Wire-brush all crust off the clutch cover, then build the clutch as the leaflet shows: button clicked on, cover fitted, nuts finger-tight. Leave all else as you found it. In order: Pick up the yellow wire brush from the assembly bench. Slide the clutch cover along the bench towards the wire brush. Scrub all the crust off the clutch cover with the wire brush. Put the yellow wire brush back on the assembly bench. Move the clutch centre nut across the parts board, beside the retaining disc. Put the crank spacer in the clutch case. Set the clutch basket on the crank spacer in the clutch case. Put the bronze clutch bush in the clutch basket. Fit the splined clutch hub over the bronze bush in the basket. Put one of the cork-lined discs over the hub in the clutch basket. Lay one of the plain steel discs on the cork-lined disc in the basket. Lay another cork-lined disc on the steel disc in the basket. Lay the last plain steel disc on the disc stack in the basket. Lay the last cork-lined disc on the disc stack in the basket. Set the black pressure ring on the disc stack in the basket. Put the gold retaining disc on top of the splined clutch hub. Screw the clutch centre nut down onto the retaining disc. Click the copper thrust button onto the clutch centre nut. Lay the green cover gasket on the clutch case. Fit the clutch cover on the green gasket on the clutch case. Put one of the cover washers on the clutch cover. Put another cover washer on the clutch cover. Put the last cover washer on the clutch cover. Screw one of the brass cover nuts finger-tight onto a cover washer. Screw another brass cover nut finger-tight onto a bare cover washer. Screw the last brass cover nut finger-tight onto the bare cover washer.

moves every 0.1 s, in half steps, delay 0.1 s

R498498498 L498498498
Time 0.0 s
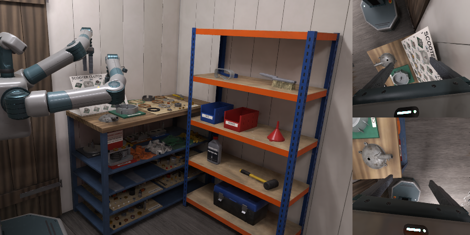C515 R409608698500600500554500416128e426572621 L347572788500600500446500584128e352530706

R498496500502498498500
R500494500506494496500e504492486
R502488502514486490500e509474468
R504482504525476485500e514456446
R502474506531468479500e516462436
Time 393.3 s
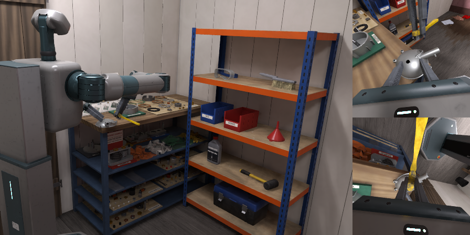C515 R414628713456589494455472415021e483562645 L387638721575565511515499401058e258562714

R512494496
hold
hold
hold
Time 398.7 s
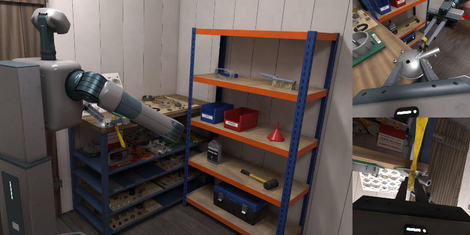C515 R407637710423529556442505418021e500611598 L387638721575565511515499401058e258562714

R510578494e471552479
R500538502
R484478507
R474440511
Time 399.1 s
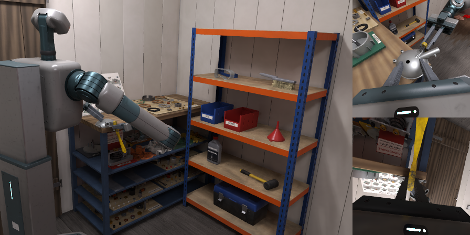C515 R409646708422527556443504418021e496619593 L387638721575565511515499401058e258562714

R470430513
R482472507
R496524500
R506564494
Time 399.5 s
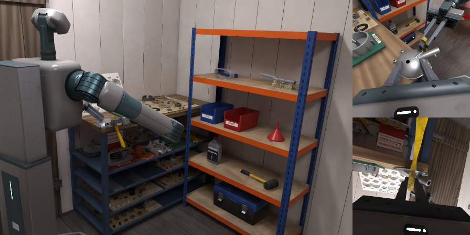C515 R407637710423529556442505418021e500611598 L387638721575565511515500401058e258562714

R510576492
R498532502
R484478507
R474440511
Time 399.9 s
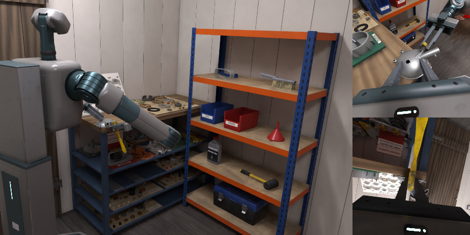C515 R409646708422527556443504418021e496619593 L387638721575565511515500401058e258562714

R472430513
R482474507
R496526500
R508566494
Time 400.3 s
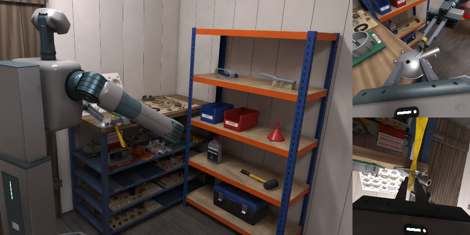C515 R407637710422529556443505418021e500611598 L387638721575565511515500401058e258562714

R510576494
R500530502
R484478507e509476520
R474442511e523448535
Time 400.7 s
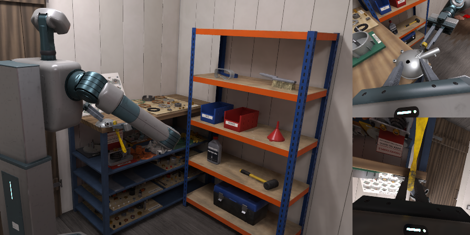C515 R409646708422527556443505418021e496620593 L387638721575565511515500401058e258562714

R472432511e521450537
R482474505e503488516
R496524500e482530493
R508564496e469556477
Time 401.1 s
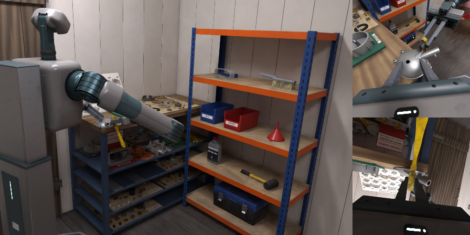C515 R407637709422529556443505418021e500611598 L387638721575565511515500401058e258562714

R510576494e471550479
R500532502e488518498
R484478507e507482518
R474440511e521454533
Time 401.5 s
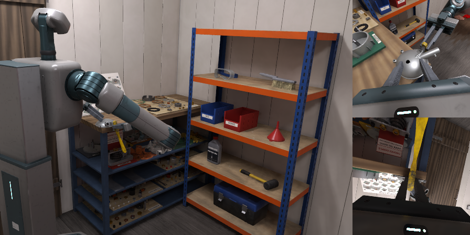C515 R409646708422527556443504418021e496619593 L387638721575565511515500401058e258562714

R472430513e519452535
R484474507e501486516
R498526500
R508564494
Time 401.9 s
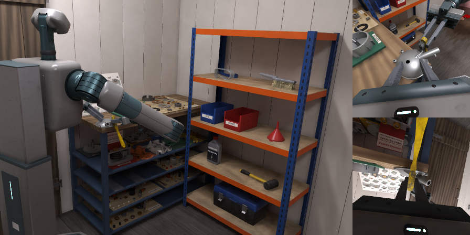C515 R407637710422529556443505418021e500611598 L387638721575565511515500401058e258562714

R510576494
R498530502
R486482506
R482468507
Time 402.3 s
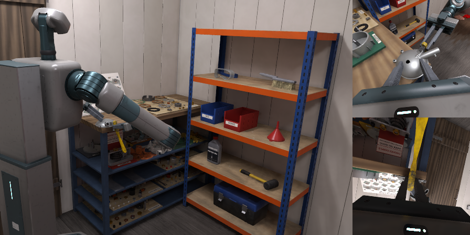C515 R409646708422527556443505418021e496619594 L387638721575565511515500401058e258561714

hold
R488492504
hold
hold
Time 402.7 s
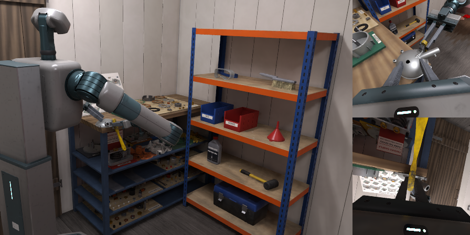C515 R408642709422529556443505418021e499614596 L387638721575565511515500401058e258561714

R482470507
R478452509
R484478505
R498526500
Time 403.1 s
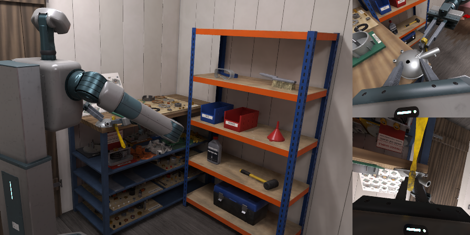C515 R407637709422529556443505418021e500612597 L387638721575565511515500401058e258561714

R508564496
R510576494
R500532502
R484478505
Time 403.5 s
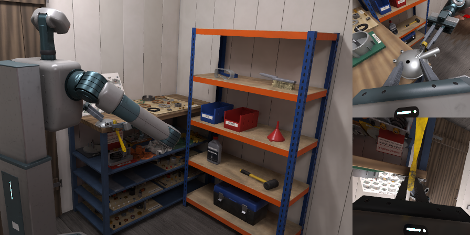C515 R409645708422527556443505418021e496618594 L387638721575565511515500401058e258561714

R474442511
R472432513e521450537
R484474507e505484518
R498524500e484526493
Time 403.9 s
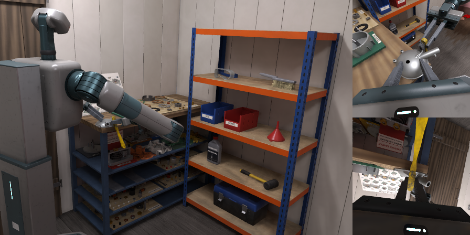C515 R407637709423529556442505418021e500612597 L387638721575565511515500401058e258561714

R508564494e471556477
R510576494e471552479
R498530502e486520496
R486482506e506484514
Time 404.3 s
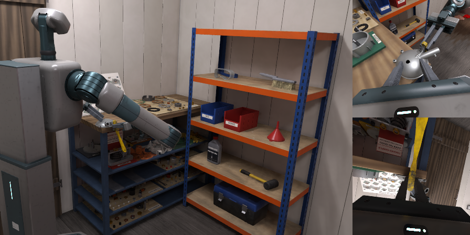C515 R409645708422527556443505418021e497618594 L387638721575565511515500401058e258562714

R482468507e511472522
Re505486516
hold
hold
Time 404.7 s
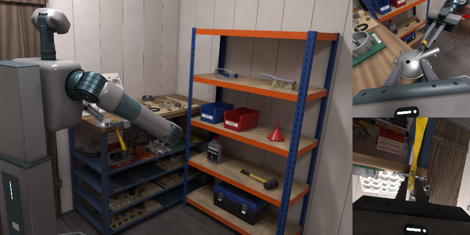C515 R408642709422529556443505418021e499614596 L387638721575565511515500401058e258562714

hold
R498492498500500502500
R504488494498500500500
R504482496488498490500
R502474502477496477500
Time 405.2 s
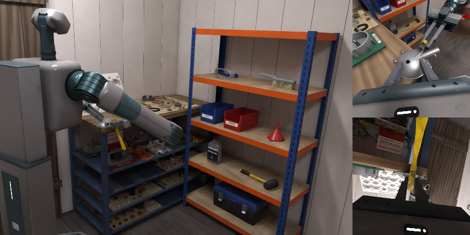C515 R408641709422528556443504418021e499614596 L387638721575565511515500401058e258562714

R498468510469494467500
R496466512467494463500
R494468512465494463500
R494468514465496463500
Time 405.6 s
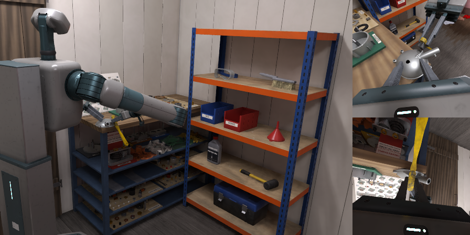C515 R407636710427549548445500416021e505592609 L387638721575565511515500401058e258562713

R491474518465496461500
R487480522467496461500
R481488525467496461500e433408604
R477492527467496463500e419416603
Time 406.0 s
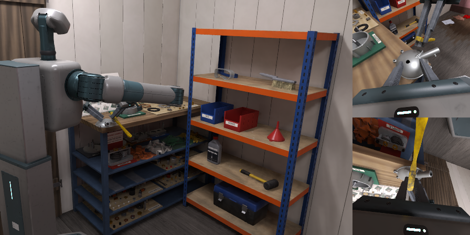C515 R405631713441574532447495415021e499572626 L387638721575565511515500401058e258562713

R479496525471498467500e417430591
R481502521477498473500
R486512514487500484500
R488520508494500492500
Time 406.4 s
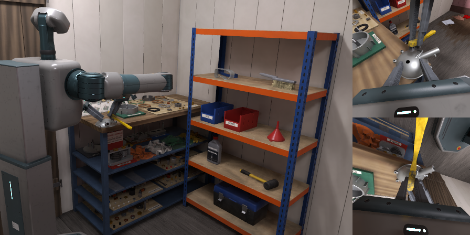C515 R401631718458589516447490416021e485559643 L387638721575565511515500401058e258562714

R492524504
R494520502
R504514506
R508510506
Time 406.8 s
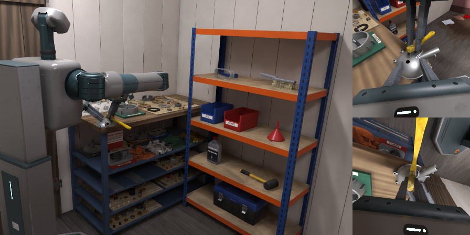C515 R399634719461591514447490416021e481560646 L387638721575565511515500401058e258562714

R494506492
R481502477
R496506492
R519512517
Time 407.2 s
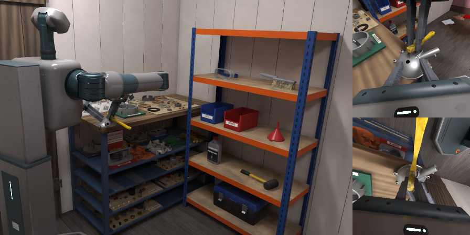C515 R399634718461591514447491416021e481559646 L387638721575565511515500401058e258561713

R508510506
R485502483
R492504492
R514510512
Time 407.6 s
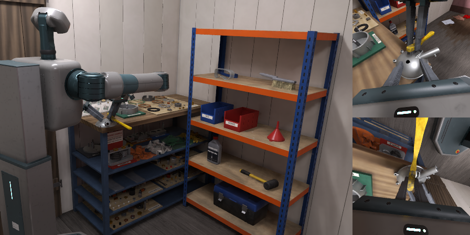C515 R400634718461591514447490416021e481560646 L387638721575565511515500401058e258561713

R506508506
R483502483
R490504492
R514510512
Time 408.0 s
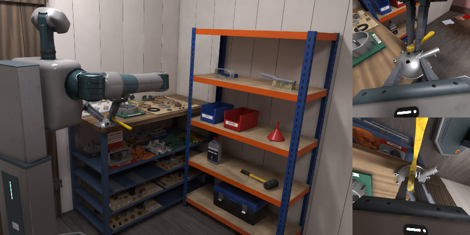C515 R400634718461591514447490416021e481560646 L387638721575565511515500401058e258562713

R506508506
R485502483e500494500
R490504492
R514510512
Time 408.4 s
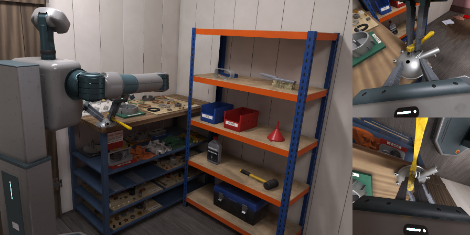C515 R400634718461591514447490416021e481560646 L387638721575565511515500401058e258561713

R506508506
R485502483
R490504492
R514510514
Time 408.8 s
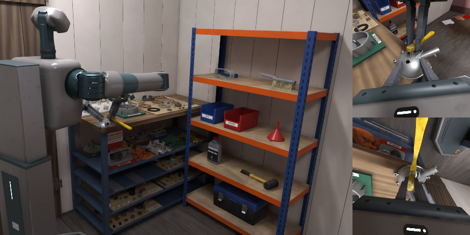C515 R400634718461591514447490416021e481560646 L387638721575565511515500401058e258561713

R506508506
R483502483
R490504492
R514510512
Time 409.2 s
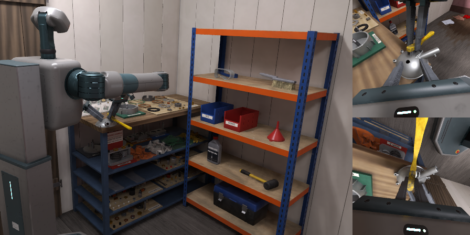C515 R400634718461591514447490416021e481560646 L387638721575565511515500401058e258561713

R506508506
R483502483
R490504492
R514510514
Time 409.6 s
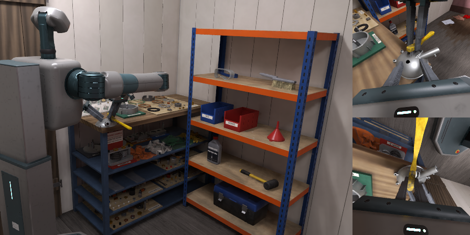C515 R399634718461591514447490416021e481560646 L387638721575565511515500401058e258561713

R506508506e498504502
R485502483
R492504492
R512510512
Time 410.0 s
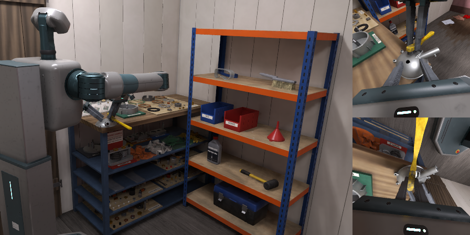C515 R400634719461591514447490416021e481559646 L387638721575565511515499401058e258562713

R504508506
R483502481
R486504488
R508510508
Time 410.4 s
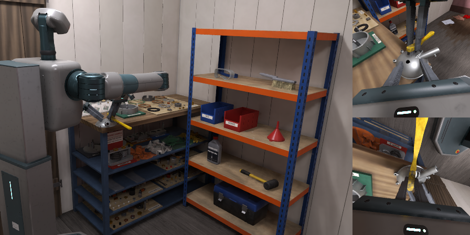C515 R399634718461591514447490416021e481559646 L387638721575565511515500401058e258562713

R514510512
R504508502
R494506494
hold
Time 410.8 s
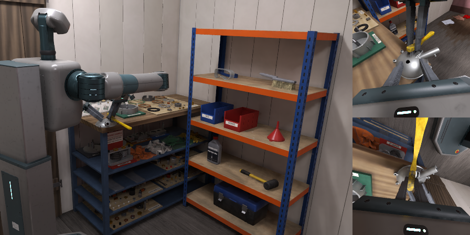C515 R400635719461591514447490416021e481560646 L387638721575565511515500401058e258562713

hold
hold
R502506502
R504508506
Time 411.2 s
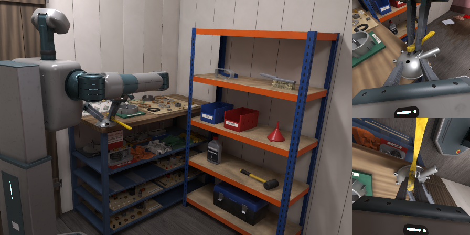C515 R400635719462591514447491416021e481559646 L387638721575565511515500401058e258562713

R490504492
R477500479
R492504494
R515510517
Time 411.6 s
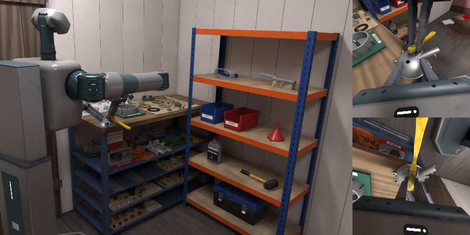C515 R398634717462591514447491416021e481559646 L387638721575565511515500401058e258562713

R506508506
R483502483
R492504492
R514510512
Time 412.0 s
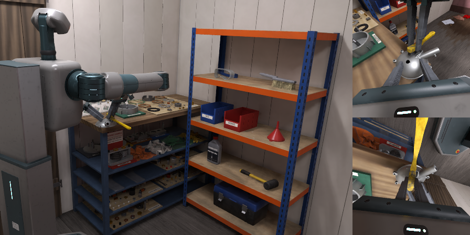C515 R399634718462591514447491416021e481560646 L387638721575565511515500401058e258562713

R506508506e496502504
R483502483e498494502
R490504492
R512510512
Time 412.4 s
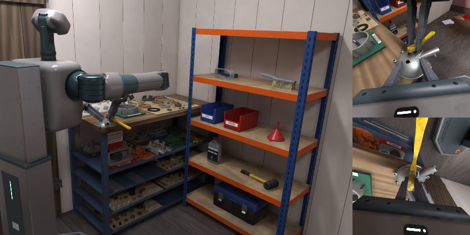C515 R399634718462591514447491416021e481559646 L387638721575565511515500401058e258562713

R506508506
R485502483
R492504492
R514510512
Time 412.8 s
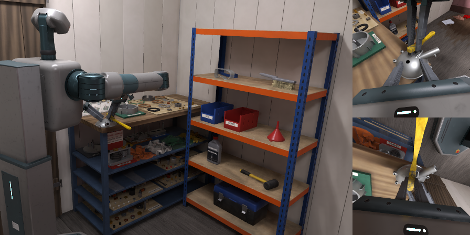C515 R399634718462591514447491416021e481559646 L387638721575565511515500401058e258562713

R506508506
R483502483
R490504492
R514510512
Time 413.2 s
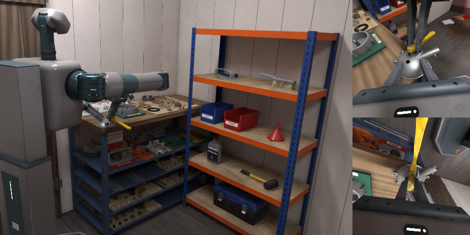C515 R399634718462591514447491416021e481559646 L387638721575565511515500401058e258562713

R506508506
R483502483
R490504492
R514510512
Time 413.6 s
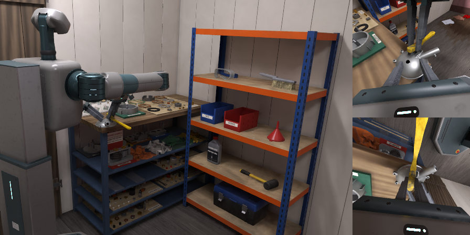C515 R399634718462591514447491416021e481560646 L387638721575565511515500401058e258562713

R506508506e496504504
R483502483
R492504492
R512510512
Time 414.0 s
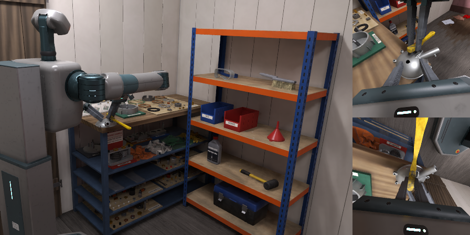C515 R399634718462591514447491416021e481559646 L387638721575565511515500401058e258562713

R506508506
R483502483
R492504492
R514510514
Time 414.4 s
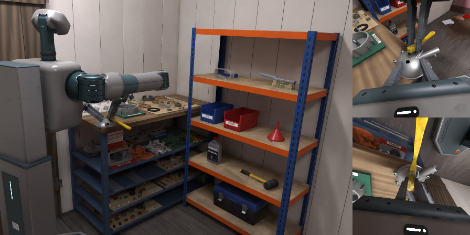C515 R399634718462591514447491416021e481559646 L387638721575565511515500401058e258562713

R506508506
R483502483
R490504490
R514510512
